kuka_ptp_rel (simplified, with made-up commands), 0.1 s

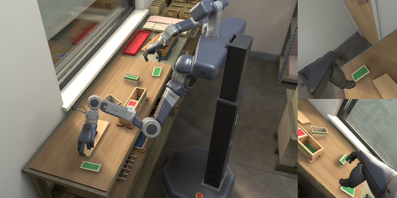R joints 53 90 -86 122 63 -69 52, 436 -118 1030, 0 0 -100, 93 37 0, 63, tips 15 8 124, 23 86 125, 6 85 125, -10 40 66, -21 39 60. L joints 67 53 -41 74 -1 -102 64, 405 637 960, 0 -1 -100, 16 -99 0, 70, tips 15 -4 124, 24 -89 126, 6 -90 125, -10 -40 66, -22 -39 59. Torso joints 601. Base. Camera -362 1368 2117, 37 -67 -64, -88 -48 -2

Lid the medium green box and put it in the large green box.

R: PTP_REL {A1 4.38, A2 -0.54, A3 0.42, A4 -0.81, A5 2.87, A6 1.49, A7 -6.30}
L: PTP_REL {A1 -0.14, A2 -1.65, A3 -0.03, A4 -2.08, A5 -1.10, A6 2.45, A7 1.50}
L: GRIP(70.3)
